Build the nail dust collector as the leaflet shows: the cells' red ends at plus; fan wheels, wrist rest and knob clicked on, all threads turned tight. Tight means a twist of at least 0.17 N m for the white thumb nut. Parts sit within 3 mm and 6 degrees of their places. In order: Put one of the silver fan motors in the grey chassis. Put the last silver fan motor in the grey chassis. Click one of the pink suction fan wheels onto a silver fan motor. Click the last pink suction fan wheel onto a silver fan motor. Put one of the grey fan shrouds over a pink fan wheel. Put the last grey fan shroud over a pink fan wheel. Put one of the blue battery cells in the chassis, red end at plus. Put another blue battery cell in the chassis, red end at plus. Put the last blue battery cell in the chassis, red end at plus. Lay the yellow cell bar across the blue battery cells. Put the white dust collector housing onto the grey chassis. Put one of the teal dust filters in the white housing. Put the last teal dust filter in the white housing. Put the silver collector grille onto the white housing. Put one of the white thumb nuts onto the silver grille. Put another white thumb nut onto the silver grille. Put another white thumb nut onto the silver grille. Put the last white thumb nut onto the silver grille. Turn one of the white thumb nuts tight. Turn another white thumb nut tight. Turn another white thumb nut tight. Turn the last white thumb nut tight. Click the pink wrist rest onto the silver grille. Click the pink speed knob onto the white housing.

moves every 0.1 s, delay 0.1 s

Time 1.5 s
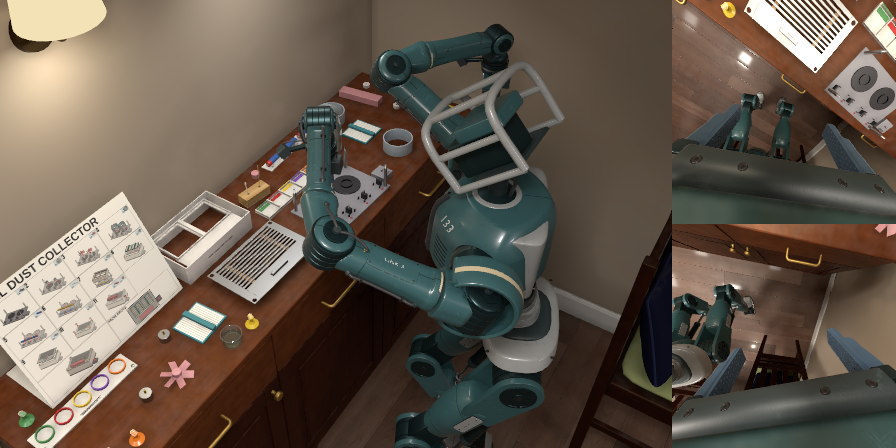C545 R591782635500600500521500598110e524729605 L483776547500600500520500598110e488739474

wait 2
R501500500500500499500
R502499500500500498500
R503499500500500498500e498506503
R505498500499500497500e497509506
R507498500499500495500e496511506
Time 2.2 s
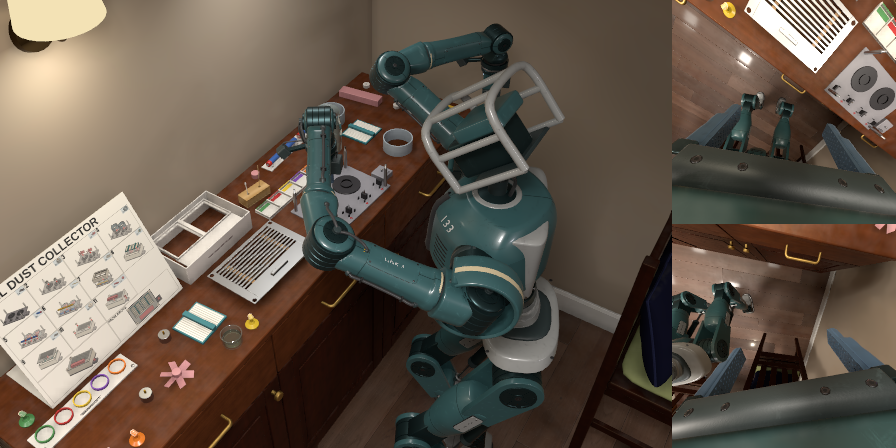C545 R592781635502600500521500598110e523730606 L483776547500600500520500598110e488739474

R507498499499500494500e495513506
R508497499499500493500e495516507
R510495499499500492500e495518508
R511494499498500491500e495520509
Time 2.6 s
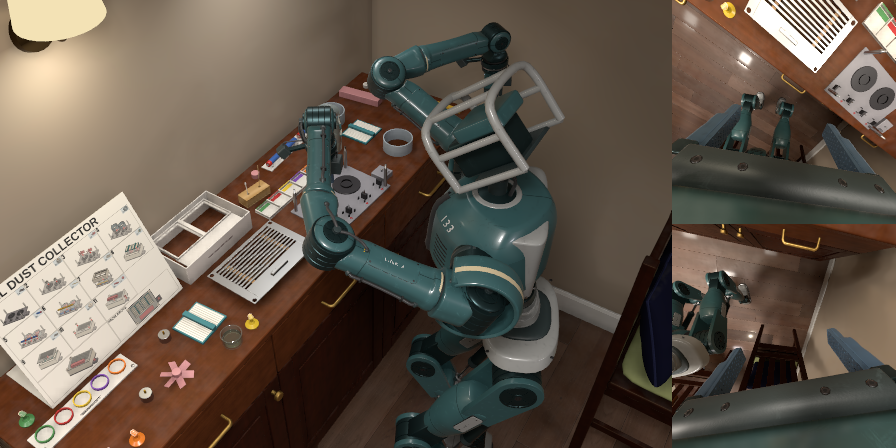C545 R595780635510599499520499598110e521736609 L483776547500600500520500598110e488739474

R511493498498500490500e495523509
R512492498498500489500e496525510
R512490498498500488500e497528511
R512488498498500487500e498529511
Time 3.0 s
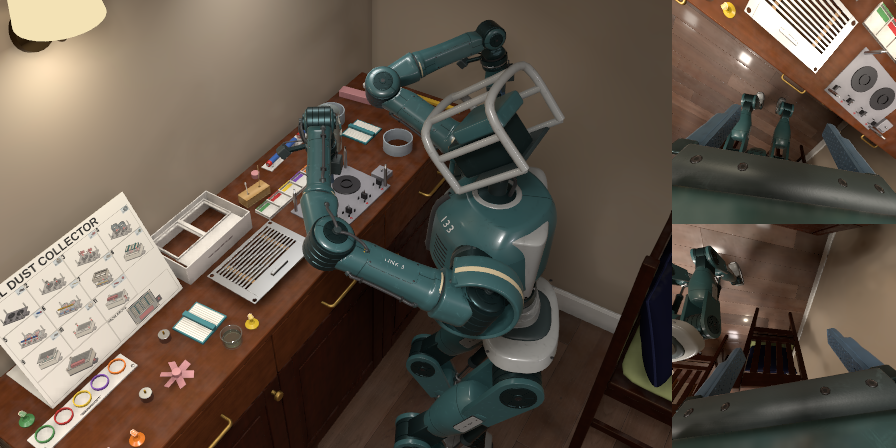C545 R600777634525597496520499598110e519745613 L483776547500600500520500598110e488739474

R512486498497500486500e498532511
R511484498497500485500e501534512
R510482497497500484500e503536512
R509480497496500483500e505538512
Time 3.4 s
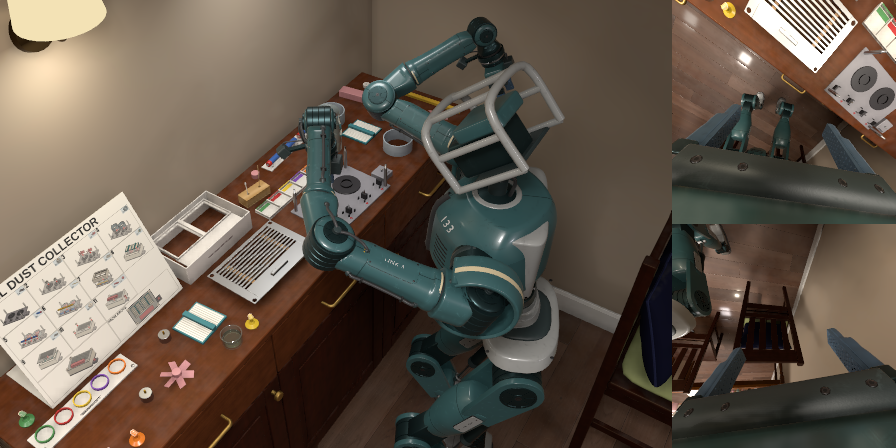C545 R606770634547588492520498598110e519763619 L483776547500600500520500598110e488739474

R507478497496500482500e509538512
R504476497496500481500e511539511
R502474497496500481500e515538512
R499473497496500480500e519537512
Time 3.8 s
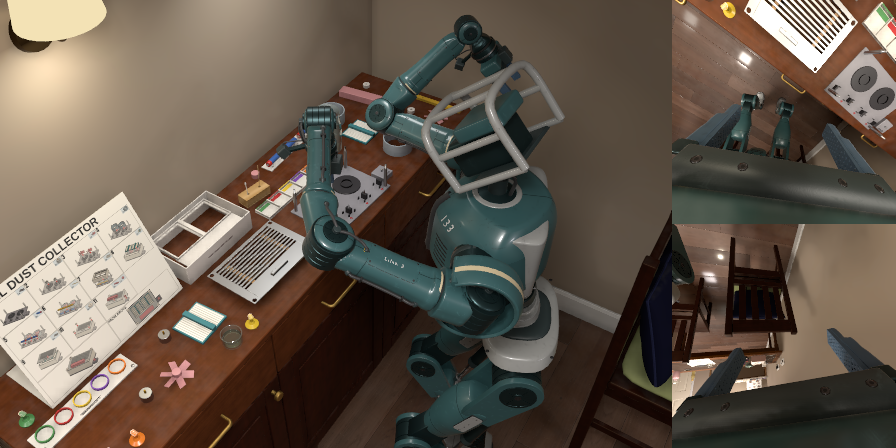C545 R608762632567573488519499598110e522775623 L483776547500600500520500598110e488739474

R495472498495500479500e522537511
R491472498495501479500e525537511
R487472497495501478500e527534510
R484473497495501477500e530533509
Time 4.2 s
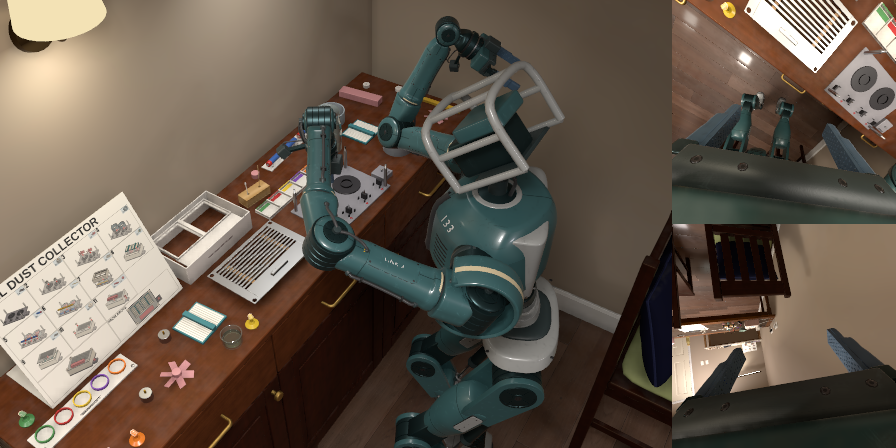C545 R606750631586548484519499598110e532792628 L483776547500600500520500598110e488739474

R479474498494501477500e533530508
R475476498494502477500e536526508
R471479498495502476500e538523508
R467482499495502476500e539520507
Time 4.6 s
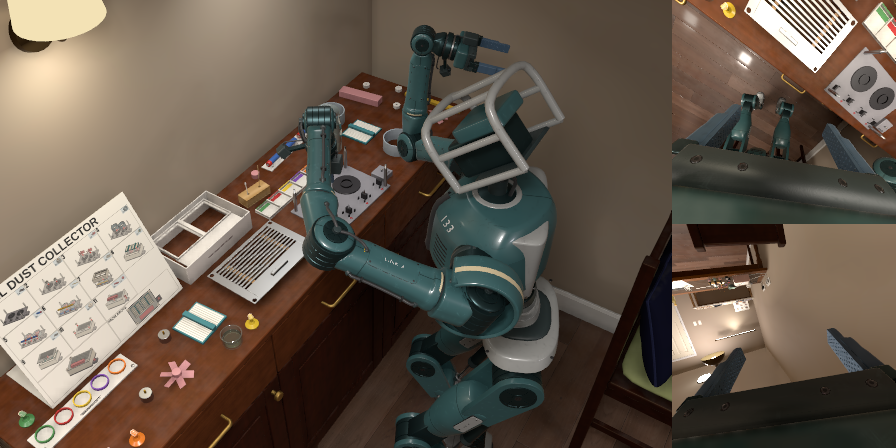C545 R596738630597510479521501598110e550807632 L483776547500600500520500598110e488739474

R464486499495503476500e540516506
R462490498495504475500e541512506
R457495497495504474500e542508506
R447501491495507473500e540502506
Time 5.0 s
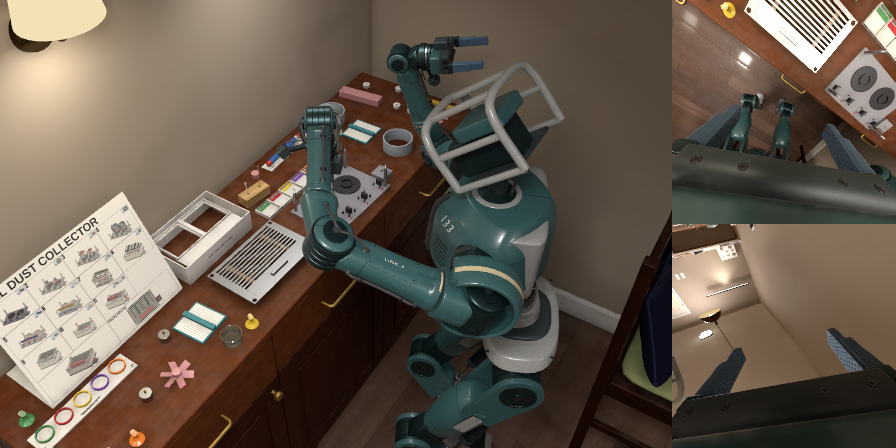C545 R582733630594476476525500597110e563812634 L483776547500600500520500598110e488739474

R435510473498513474500e532497507
R433520453504519481500e514493506
R442525441510521493500e495492505
R454526438514520503500e482491504
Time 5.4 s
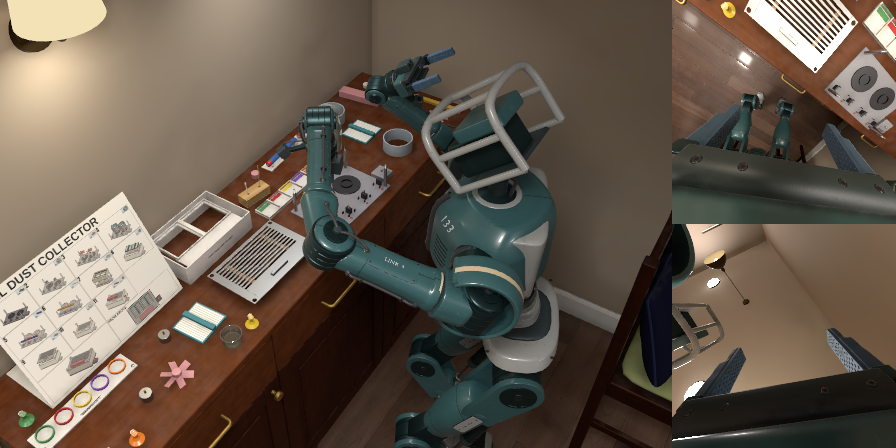C545 R556737619574444462540491591110e576812636 L483776547500600500520500598110e488739474

R461529439516518510500e477490503
R465532442518517513500e475488502
R467535447519515516500e476487502
R468538452520513518500e475485502
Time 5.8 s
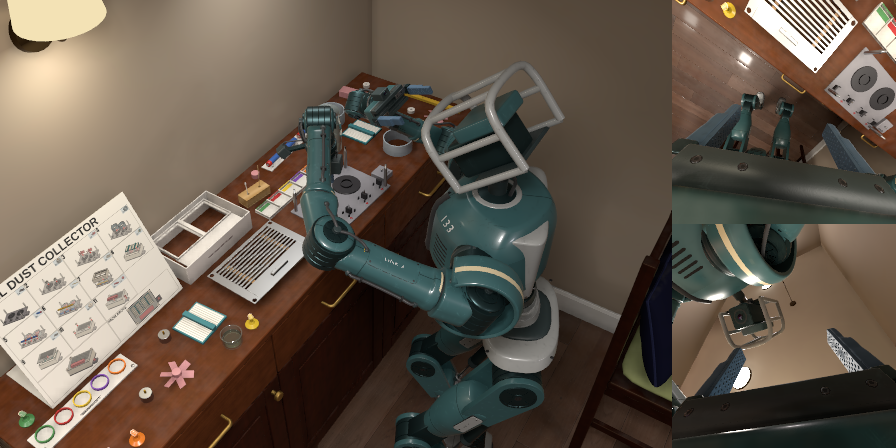C545 R538750593565463434563478574110e567808637 L483776547500600500520500598110e488739474

R468540457520512520500e477484502
R469542464521510521500e479483502
R470543472521508521500e480481502
R469544479521506522500e482481502
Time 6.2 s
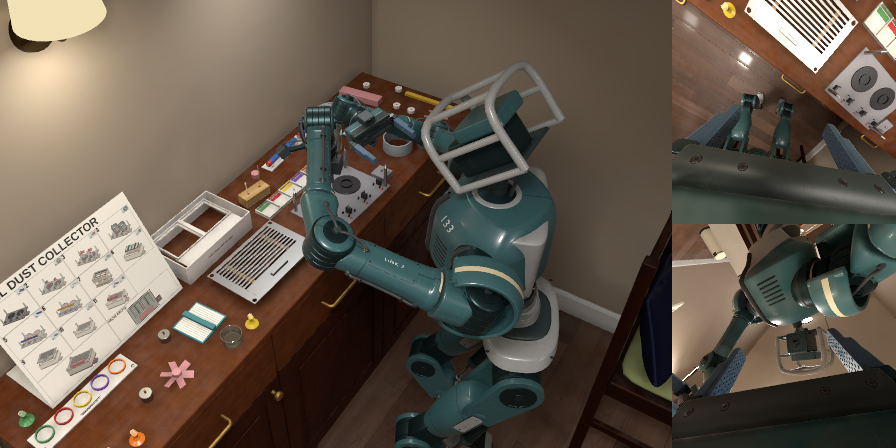C545 R525768575558502419580480557110e557802638 L483776547500600500520500598110e488739474

R469543486521504522500e483480501
R470540493522503522500e485480501
R470537500522502521500e485480500
R470535506521500520500e487481500
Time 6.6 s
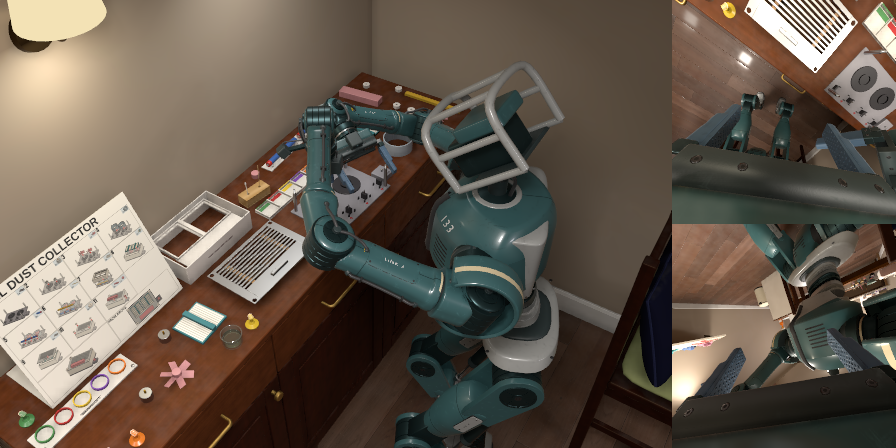C545 R512787568547543423587490547110e550794638 L483776547500600500520500598110e488739474

R471531511521498519500e490480501
R473527515521498518500e492482501
R474523518520497517500e492482500
R475519520519497515500e493483500
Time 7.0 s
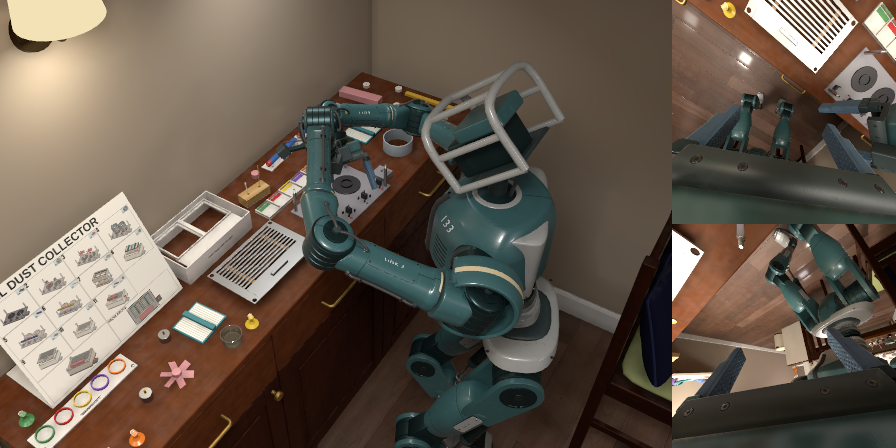C545 R500801572531575442588500548110e545786638 L483776547500600500520500598110e488739474

R476515522518497513500e494483500
R478511523517496512500e496487500
R480508524516496511500e497487500
R483506523515497509500e496487499
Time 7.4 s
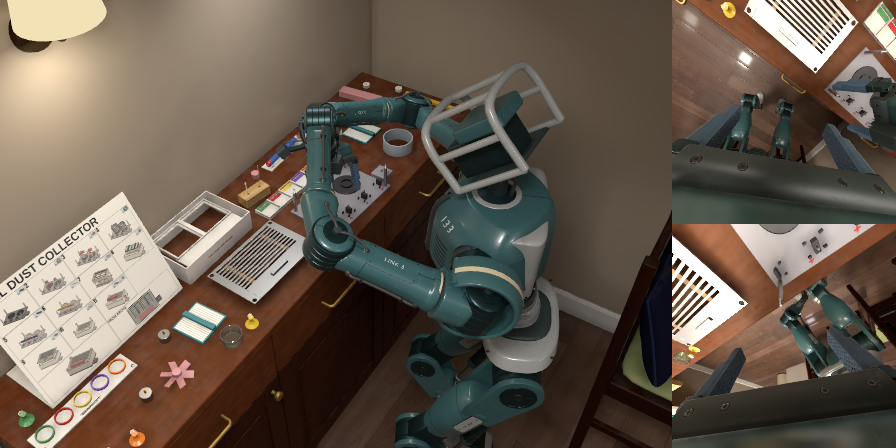C545 R489808583515594469583504555110e542778638 L483776547500600500520500598110e488739474

R485504521514497508500e498489500
R487502519512497507500e497490499
R488500517511497506500e497491499
R490499515509498505500e499492500
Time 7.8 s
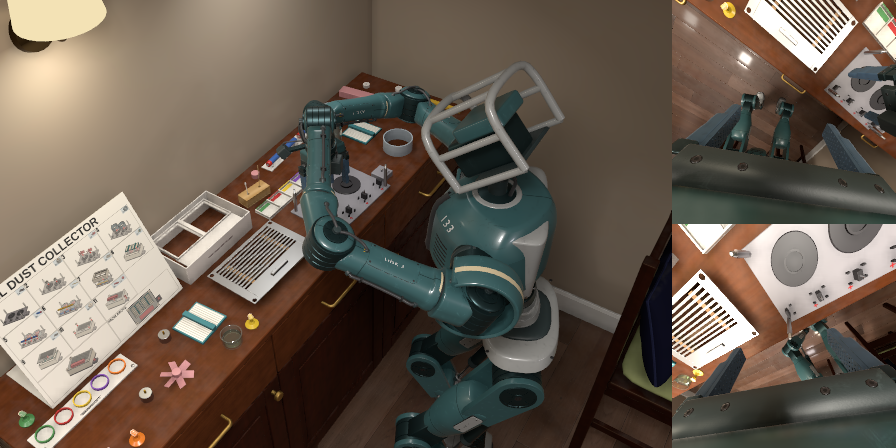C545 R483810591506599487581503559110e541775638 L483776547500600500520500598110e488739474

R493500512507498504500e498494499
R495499509505499503500e500496500
R496500506504499502500e498497499
R498500503
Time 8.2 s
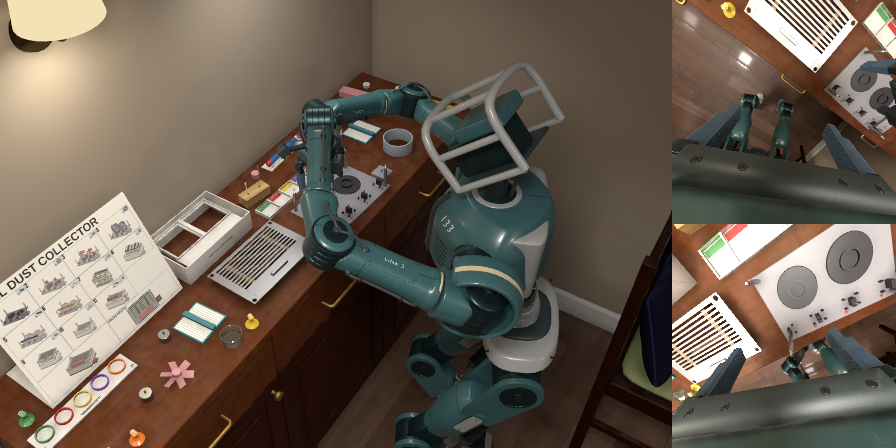C545 R479809596501600498579501562110e541772638 L483776547500600500520500598110e488739474

hold
hold
hold
R500500506500495500500
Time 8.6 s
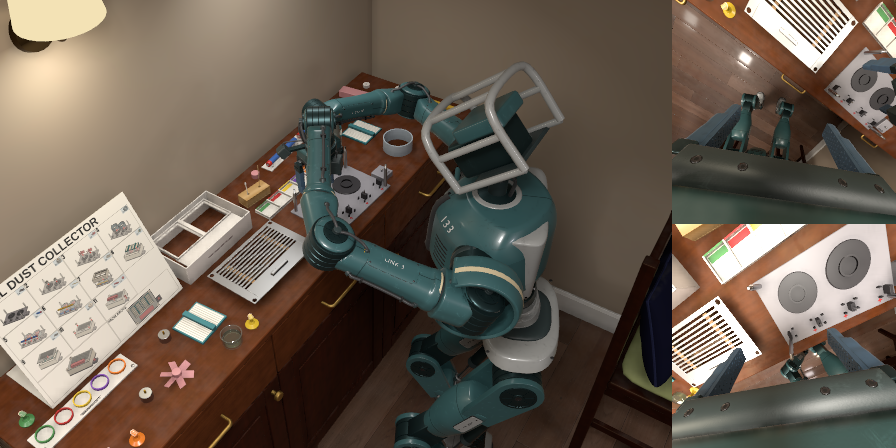C545 R479809597500600500578500562110e541771638 L483776547500600500520500598110e488739474

R501500514500488499500
R502500524501479499500
R502500529501472499500
R501500526500476499500
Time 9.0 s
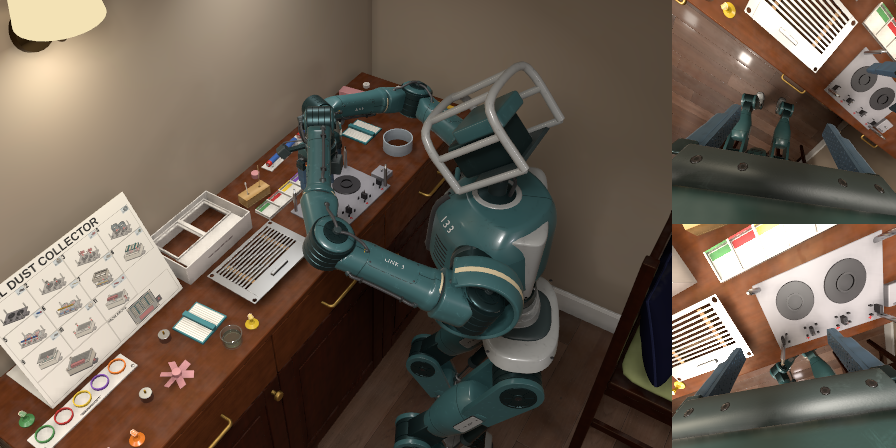C545 R479809603501600500566499575110e543771639 L483776547500600500520500598110e488739474

R501500518500483500500
R501500509
R500500502501498500500
hold
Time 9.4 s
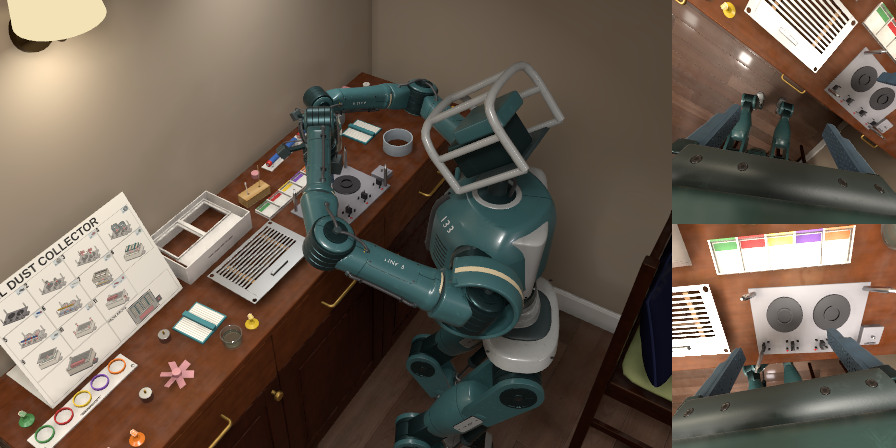C545 R479809611502600500544499590110e546771641 L483776547500600500520500598110e488739474

R500500500500500500500
hold
R500500500 B500500499
B502500493
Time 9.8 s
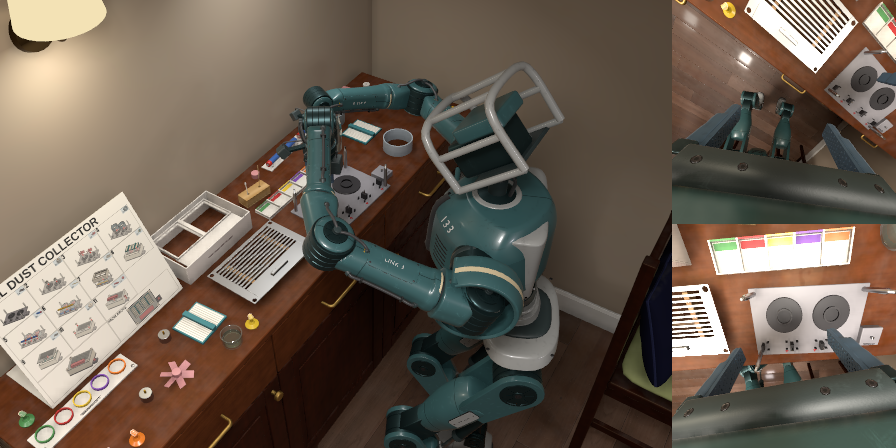C545 R479809611502600500544499590110e546771641 L483776547500600500520500598110e488739474

B506500481
B510500467
B513500455
B516499444
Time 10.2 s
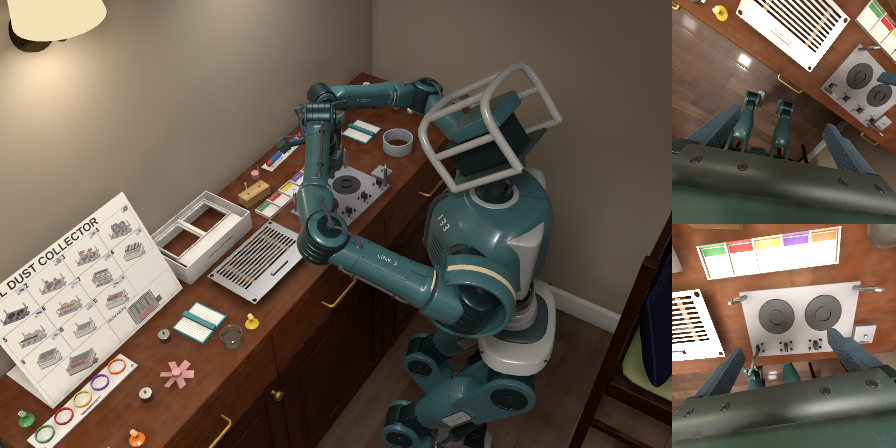C545 R482809617502600500548499588110e551771643 L483776553500600500525500597110e484739479

B518499435
B520499429
B521499426
B521499425
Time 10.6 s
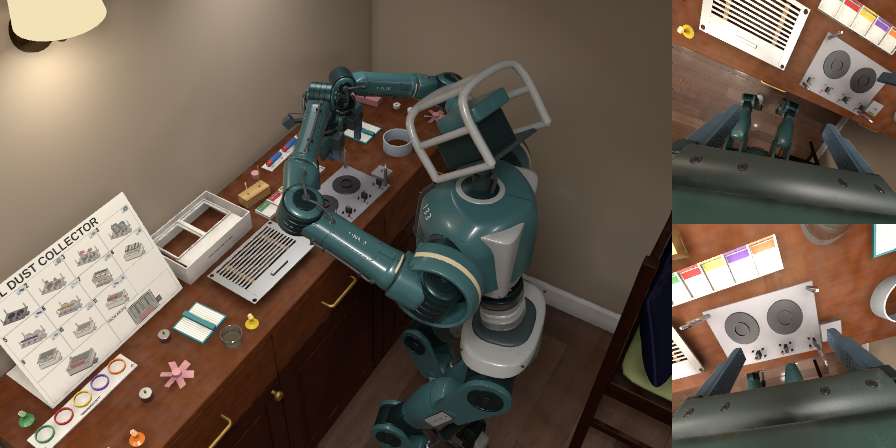C545 R497809636502600500564499577110e569771649 L485776573500600500543500590110e472739500

B521499427
B519499433
B517499440
B514499450
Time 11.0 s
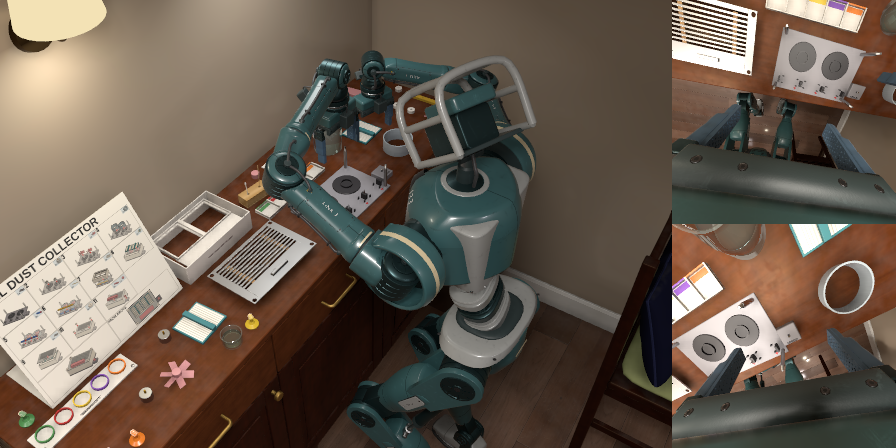C545 R517809654502600500579499561110e590771651 L492776595500600500561500579110e463739527

B511499460
B507500473
B504500487
hold
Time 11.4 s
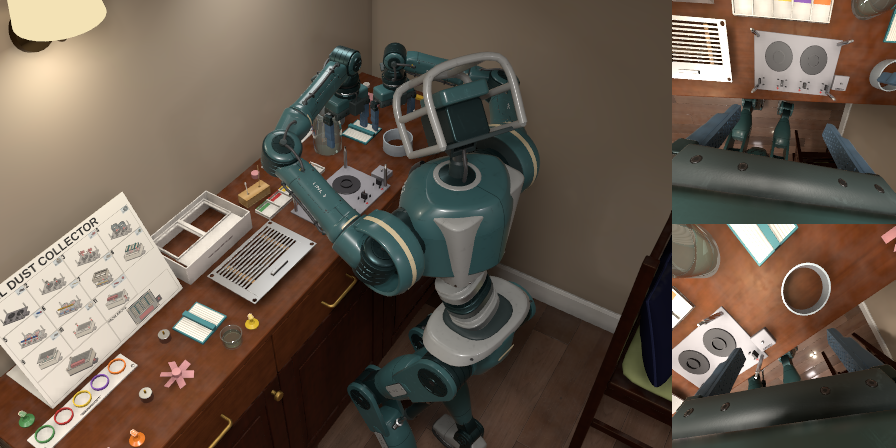C545 R531810663501600499587499550110e603771650 L499776608500600500571500570110e461739544

hold
hold
hold
hold
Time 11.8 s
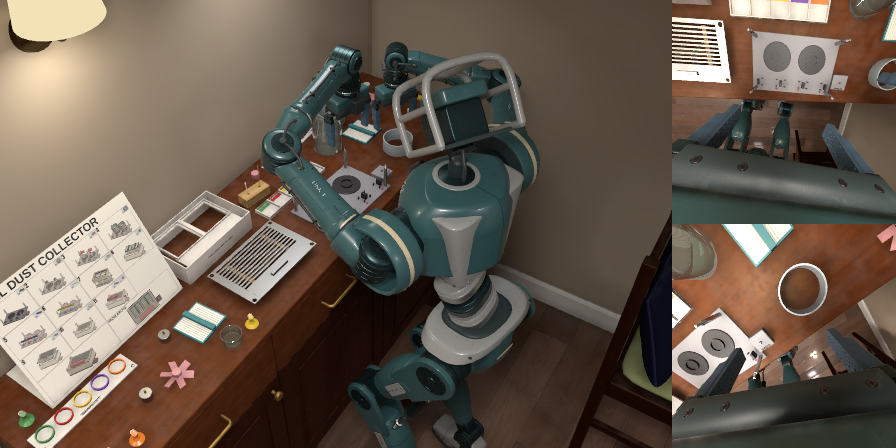C545 R531809663502600499586499550110e603771650 L498776607500600500571500570110e461739544

L496502495500501500460
L491505488500501500460
L483509478500502500460
L476512468500504500460
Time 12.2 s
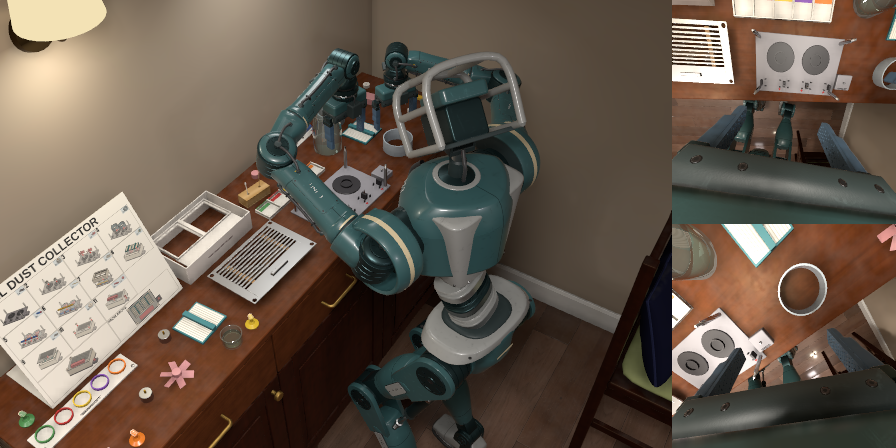C545 R531809663502600499587499550110e603771650 L496778604500600500572500569091e458740542

L470514461500505500460
L468515459499504500468
L468517457499504499500e473513455
L467517457499505499500e476513451
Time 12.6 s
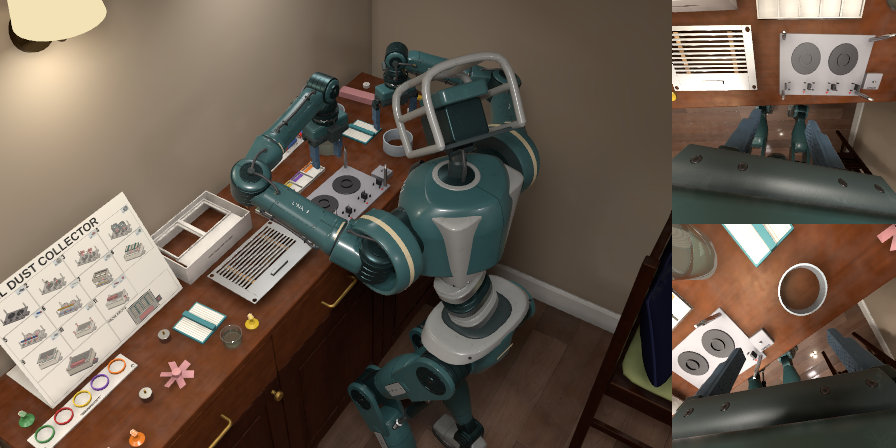C545 R531809663502600499587499550110e603771650 L483784588500600501576500565055e445745527

L467516457499505500500
L468516457500505500500
L468516458500505500500
L467516458499505500500
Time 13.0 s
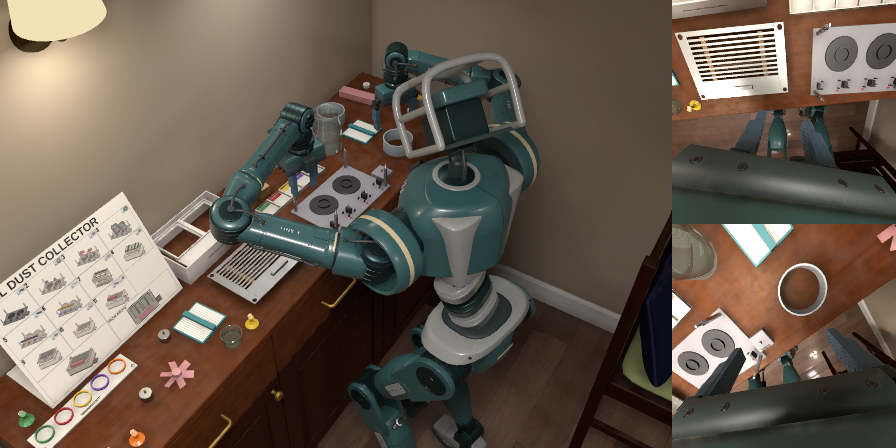C545 R531809663502600499587499550110e603771650 L468791569501600501581499559046e436752505

L468516458499505500500
L468516458500504500500
L467516457500504500500e507513447
L468516458499505500500e511510450
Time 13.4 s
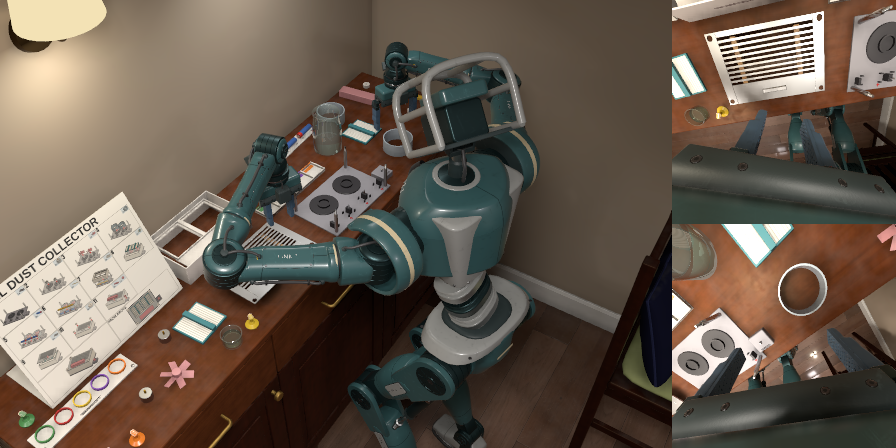C545 R531809663502600499587499550110e603771650 L453798551501600501585499553046e434760482

L468516459499505501500
L468516459500505501500
L467516458500505500500
L467516457500504500500
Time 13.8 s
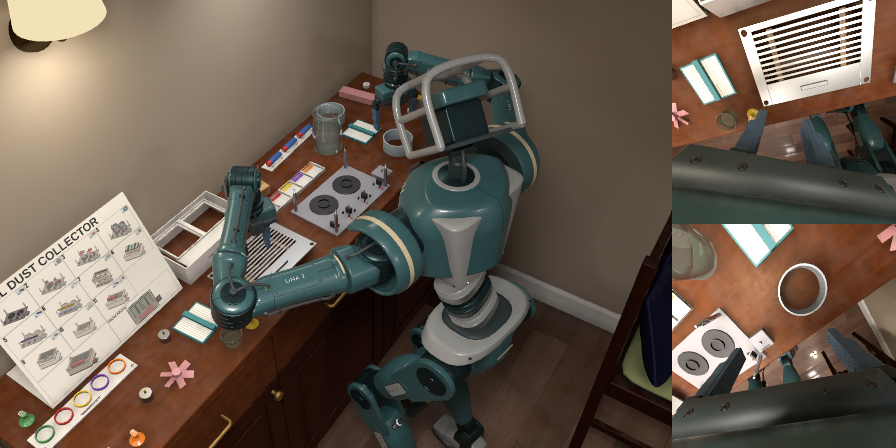C545 R531809663502600499587499550110e603772650 L439805532500600501589499546046e440765460

L467516458500504500500
L468516459500505501500
L468516458500505501500
L467516458500505500500
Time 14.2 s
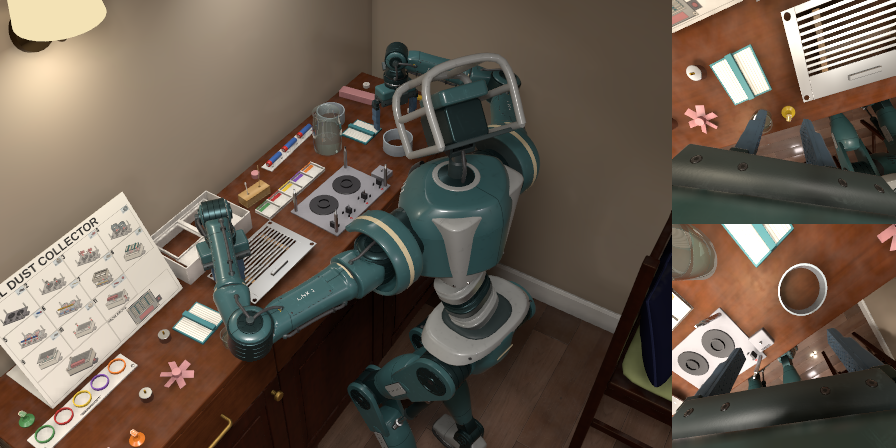C545 R531809663502600499587499550110e603772650 L424812514500600501592499540046e450769445

L467517457499505500500
L468517458499505501500
L467516458500505501500
L467516458500504501500
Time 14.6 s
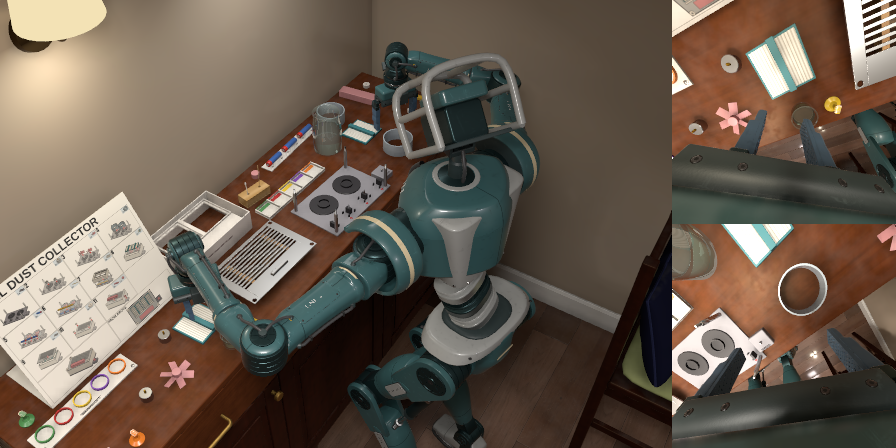C545 R531809663502600499587499550110e603772650 L408820493500600501595499532046e458770436

L467516458500504501500
L467516458500505501500
L467516458500505501500
L468516459499505500500
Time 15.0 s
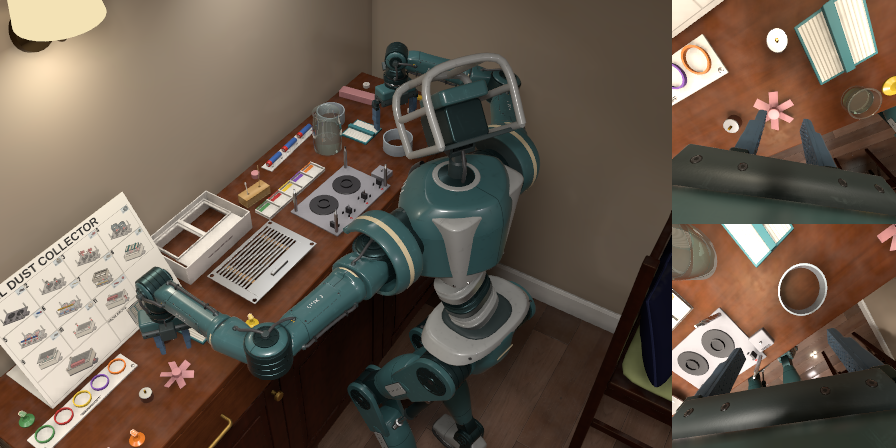C545 R531809663502600499587499550110e603772650 L395827476500600501596500526046e459769435

L469515462499505500500
L472513466500504501500
L480510475500503501500
L487506485
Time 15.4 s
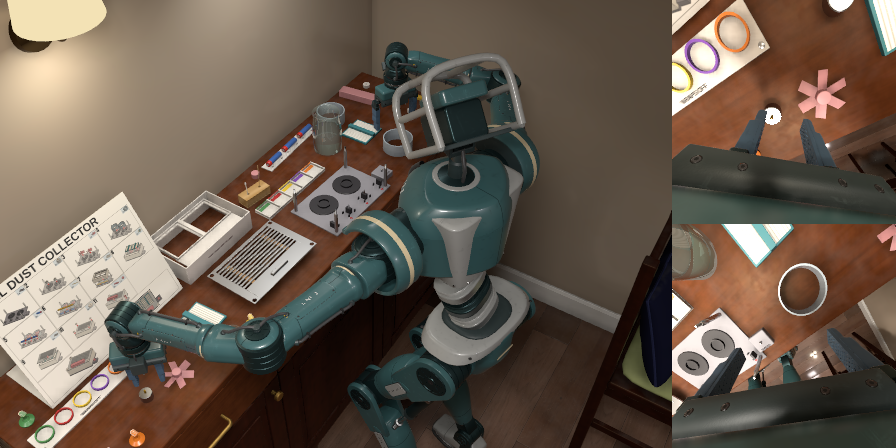C545 R531809663502600499587499550110e603772650 L383833460500600500598499520046e455770438

L493503495
hold
L500500501
hold
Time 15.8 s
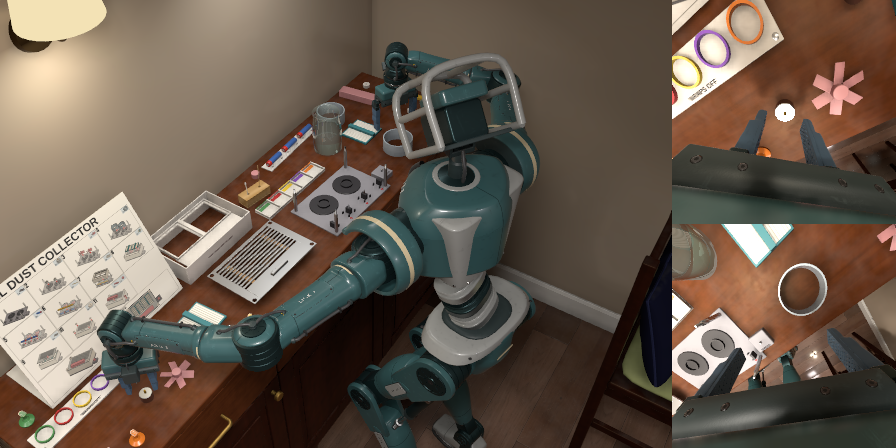C545 R531809663502600499587499550110e603772650 L380834458500600500598500519046e453770440

hold
hold
L499504503
L499509504
L500513503
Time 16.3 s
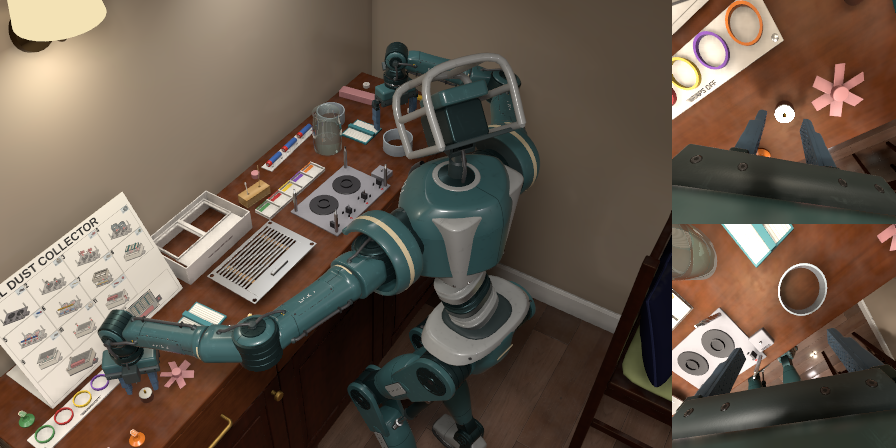C545 R531809663502600499587499550110e603772650 L380835458500600500598500519046e453771440

L500515501
L500515500
L500512500
L500506500
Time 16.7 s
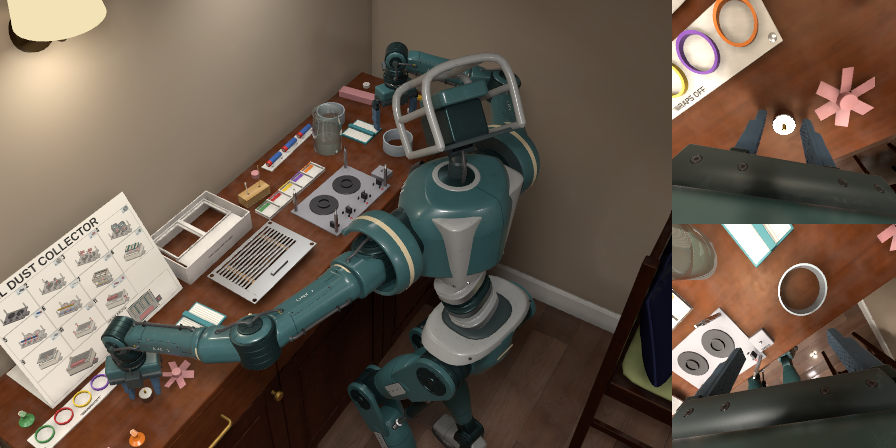C545 R531809663502600499587499550110e603772650 L380842459500600500598500519046e452771441

hold
L500500500
L500500500500500500460
L500500500500500500460
L500500500500500500460
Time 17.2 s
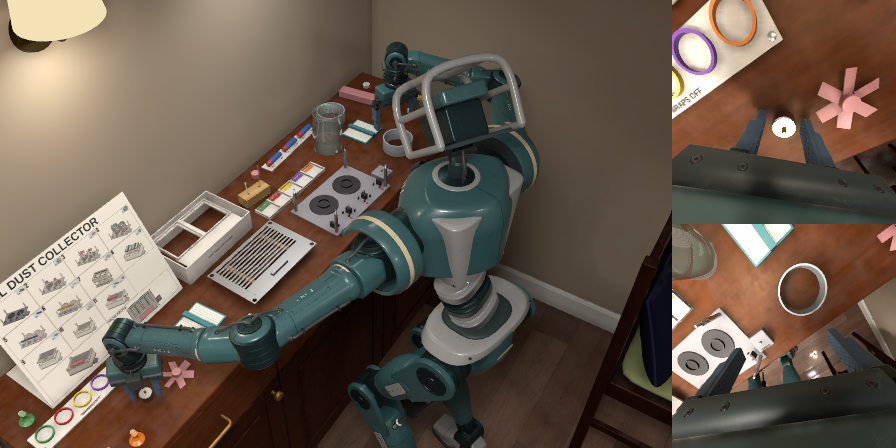C545 R531809663502600499587499550110e603772650 L380843459500600500598500519041e452771442

hold
hold
hold
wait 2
L500493500
